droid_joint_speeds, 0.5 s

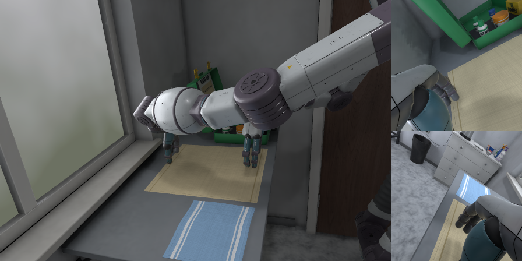R joints 29 25 -39 110 56 -79 -39, 489 21 63, 0 -1 -100, 7 100 -1, 90, tips 21 3 153, 30 113 155, 6 113 154. L joints 69 16 -64 46 92 -63 -66, 822 29 53, -1 0 -100, -15 99 0, 70, tips 22 -13 153, 30 -104 155, 6 -104 154. Torso joints 557. Base. Camera 355 994 560, 32 -87 -36, -95 -31 -9

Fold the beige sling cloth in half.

[-0.02, -0.01, -0.02, -0.07, -0.01, 0.05, -0.06, 0.24, 0.000, 0.000, 0.000, 0.000, 0.000, 0.000, 0.000, 0.000, 0.000, -0.02, -0.05, 0.01, -0.11, 0.00, 0.01, -0.08, 0.41, 0.000, 0.000, 0.000, 0.000, 0.000, 0.000, 0.000, 0.000, 0.000, 0.000, 0.000, 0.000, 0.000]
